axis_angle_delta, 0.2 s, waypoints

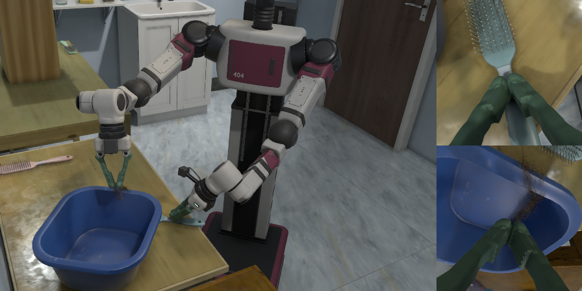R 613 -247 171, 30 17 -94, -35 94 6, 0. L 510 -116 26, 6 -65 -76, -100 -9 -1, 0. Camera 1482 229 850, -84 -20 -50, -27 96 6

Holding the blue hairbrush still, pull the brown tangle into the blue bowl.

right position: 3.9 0.3 0.5; rotation: 0.07 -0.94 -0.34 6.0
left position: 0.0 0.0 -0.3; rotation: 0.49 0.86 -0.13 0.2; gripper: 0.0
